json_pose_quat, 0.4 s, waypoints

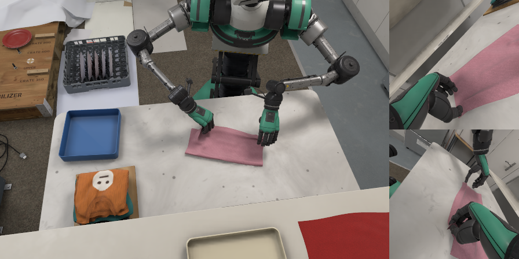R 521 -139 14, 1 1 -100, 14 99 1, 0, tips 14 47 120, 22 58 124, 4 57 124, -12 54 122, -28 56 110. L 566 103 36, 10 0 -100, -99 5 -10, 35, tips 15 -22 124, 21 -72 126, 4 -71 126, -13 -72 122, -28 -73 109. Base. Camera 1223 -118 1093, -53 -4 -85, -11 99 2
{"right": {"position": [0.521, -0.139, 0.014], "rotation": [0.004, 0.072, 0.997, 0.004], "gripper": 0.000, "thumb": [0.014, 0.047, 0.120], "index": [0.022, 0.058, 0.124], "middle": [0.004, 0.057, 0.124], "ring": [-0.012, 0.054, 0.122], "little": [-0.028, 0.056, 0.110]}, "left": {"position": [0.566, 0.103, 0.036], "rotation": [0.036, -0.687, 0.725, -0.035], "gripper": 0.035, "thumb": [0.015, -0.022, 0.124], "index": [0.021, -0.072, 0.126], "middle": [0.004, -0.071, 0.126], "ring": [-0.013, -0.072, 0.122], "little": [-0.028, -0.073, 0.109]}, "base": [0.000, 0.000, 0.000]}

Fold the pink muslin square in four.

{"right": {"position": [0.521, -0.139, 0.010], "rotation": [0.002, 0.071, 0.997, 0.002], "thumb": [0.018, 0.067, 0.109], "index": [0.020, 0.043, 0.118], "middle": [0.004, 0.050, 0.121]}, "left": {"position": [0.566, 0.103, 0.030], "rotation": [0.036, -0.686, 0.726, -0.037], "gripper": 0.034, "thumb": [0.015, -0.022, 0.125], "index": [0.021, -0.071, 0.126], "middle": [0.004, -0.071, 0.125], "ring": [-0.013, -0.071, 0.122], "little": [-0.028, -0.074, 0.109]}}
